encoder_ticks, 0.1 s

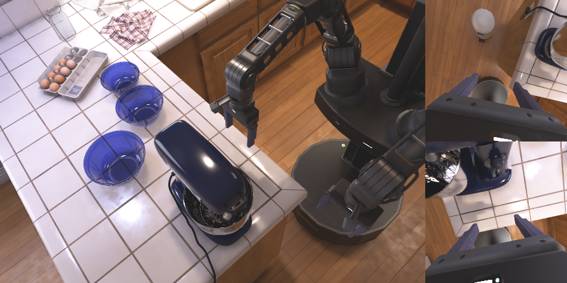R joints -31 25 -30 81 -9 75 6, 558 -201 182, 7 0 -100, 0 -100 0, 92. L joints -30 25 -30 78 -1 77 6, 561 184 194, 6 -11 -99, 6 -99 12, 90. Torso joints 571. Camera 935 270 1078, -27 -47 -84, -77 63 -11
1691,2327,1711,2966,1947,2904,2112,92,1701,2330,1701,2937,2031,2923,2119,90,571

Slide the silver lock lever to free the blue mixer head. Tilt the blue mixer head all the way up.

1685,2304,1707,3009,1933,2835,2118,52,1724,2306,1714,2956,2096,2872,2126,50,571
